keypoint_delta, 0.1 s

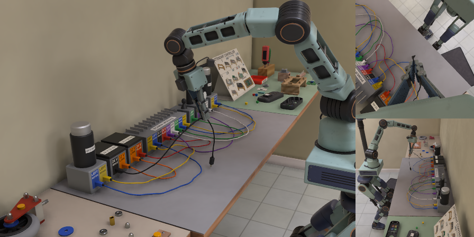R 78 428 1271, 31 93 20, 55 0 -84, 2. Base. Camera 661, -1 33 95, 100 3 0

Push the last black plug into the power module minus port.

R508528484498500499495500508 B500500500
